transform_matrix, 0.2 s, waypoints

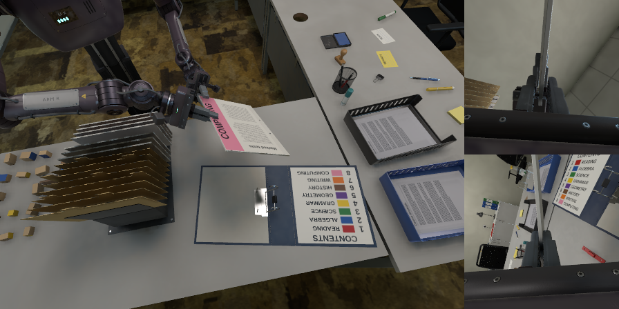R 595 201 1078, 58 72 -38, 16 -56 -81, 4. L 487 221 1044, 93 -20 32, -16 56 81, 17. Base. Camera 982 62 1616, -41 20 -89, 52 85 -5
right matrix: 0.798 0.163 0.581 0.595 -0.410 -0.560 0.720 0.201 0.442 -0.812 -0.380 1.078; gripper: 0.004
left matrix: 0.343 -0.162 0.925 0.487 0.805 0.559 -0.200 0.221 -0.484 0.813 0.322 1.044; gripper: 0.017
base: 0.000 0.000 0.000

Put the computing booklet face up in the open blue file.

right matrix: 0.795 0.166 0.583 0.594 -0.412 -0.557 0.721 0.201 0.445 -0.813 -0.375 1.078; gripper: 0.022
left matrix: 0.343 -0.164 0.925 0.487 0.806 0.556 -0.201 0.220 -0.482 0.815 0.323 1.043; gripper: 0.000
base: 0.000 0.001 0.000
